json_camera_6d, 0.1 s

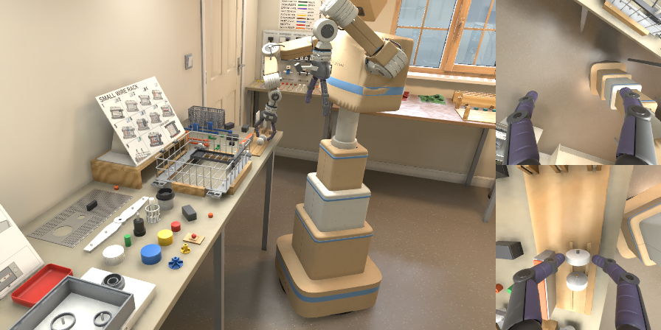R 83 -152 1910, -22 85 47, 93 34 -17, 42, tips 0 -30 146, 0 29 146. L 228 -200 1195, -3 90 43, -22 -43 88, 126, tips 0 75 146, 0 -74 147. Base. Camera 725, 3 -90 -43
{"right": {"position": [0.083, -0.152, 1.910], "rotation": [0.306, -0.400, 0.864, 0.926, 0.337, -0.173], "gripper": 0.042, "thumb": [0.000, -0.030, 0.146], "index": [0.000, 0.029, 0.146]}, "left": {"position": [0.228, -0.200, 1.195], "rotation": [-0.974, 0.069, -0.215, -0.224, -0.429, 0.875], "gripper": 0.126, "thumb": [0.000, 0.075, 0.146], "index": [0.000, -0.074, 0.147]}, "base": [0.000, 0.000, 0.000]}

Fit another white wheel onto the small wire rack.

{"right": {"position": [0.083, -0.152, 1.909], "rotation": [0.306, -0.400, 0.864, 0.926, 0.337, -0.172], "gripper": 0.032, "thumb": [0.000, -0.025, 0.146], "index": [0.000, 0.025, 0.146]}, "left": {"position": [0.228, -0.200, 1.195], "rotation": [-0.974, 0.069, -0.215, -0.224, -0.428, 0.875], "gripper": 0.126, "thumb": [0.000, 0.075, 0.146], "index": [0.000, -0.074, 0.147]}, "base": [0.000, 0.000, 0.000]}
